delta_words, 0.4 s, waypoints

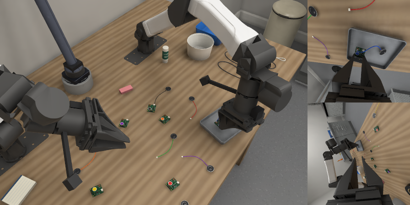R -69 512 332, 83 50 24, -48 86 -16, 18. L 205 656 488, -5 98 -20, 79 16 59, 24. Camera 692, 0 75 66, 100 0 0

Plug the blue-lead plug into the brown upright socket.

R right 0 tipaway 0 L right 0 close 10
